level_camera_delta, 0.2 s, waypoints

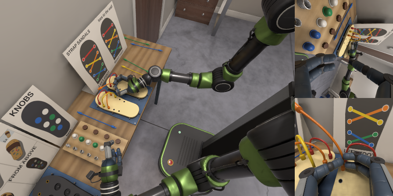R -164 710 478, -98 17 11, 9 -11 99, 0, tips 0 -9 128, 12 7 130, -12 8 131. L -115 643 141, -5 45 89, -18 -88 44, 36, tips 0 27 129, 12 -26 131, -12 -26 130. Base. Camera 1586, 3 87 49, 100 -3 0

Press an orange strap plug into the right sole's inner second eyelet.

R504498498500500500526t500485501i500516501m500513500 L499499500499501500501t500501500i500499500m500499500 B500500500
